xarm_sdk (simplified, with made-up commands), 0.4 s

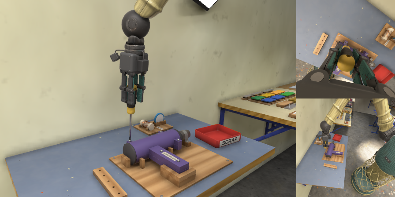R 680 -419 225, 7 -3 -100, -28 -96 1, 31. Base. Camera 344 240 411, 38 -89 -25, -92 -39 1
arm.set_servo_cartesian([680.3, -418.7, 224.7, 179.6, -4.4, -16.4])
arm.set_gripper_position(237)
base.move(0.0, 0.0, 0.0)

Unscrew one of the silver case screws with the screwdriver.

arm.set_servo_cartesian([683.0, -432.2, 222.4, 180.3, -4.4, 38.6])
arm.set_gripper_position(167)
base.move(-0.1, 0.0, 0.0)
